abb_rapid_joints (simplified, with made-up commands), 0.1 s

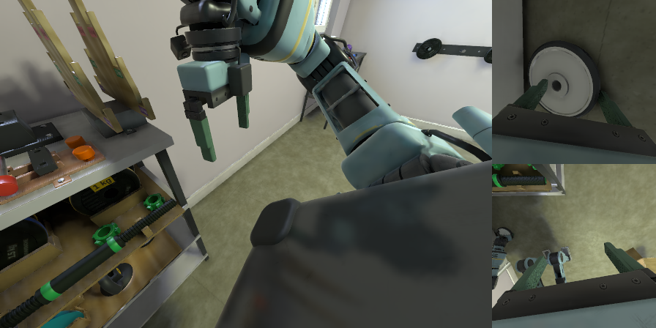R joints 157 64 -71 124 -57 115 -111, 428 -292 748, -7 0 -100, 0 -100 0, 110. L joints 43 29 -33 65 1 -53 -157, 376 426 35, 9 37 -93, -21 -90 -38, 95. Torso joints 22. Base. Head -63 41. Camera 282 -75 908, 34 -67 -66, -89 -45 0
T_ROB_R: MoveAbsJ [156.8,63.5,-71.3,123.7,-56.9,115.2,-110.6], v10, fine, tool0;
T_ROB_R: g_MoveTo 110.0;
T_ROB_L: MoveAbsJ [42.7,29.1,-32.8,65.1,1.1,-53.1,-157.3], v10, fine, tool0;
T_ROB_L: g_MoveTo 95.4;
Set_torso [22.2];
Set_base [0.0,0.0,0.0];
Set_head [-63.1,41.3];

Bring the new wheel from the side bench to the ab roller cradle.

T_ROB_R: MoveAbsJ [156.9,63.5,-71.3,123.6,-56.8,115.3,-110.6], v10, fine, tool0;
T_ROB_L: MoveAbsJ [44.4,31.3,-35.7,64.0,3.8,-51.8,-156.4], v150, fine, tool0;
Set_torso [21.2];
Set_base [0.1,0.0,0.0];
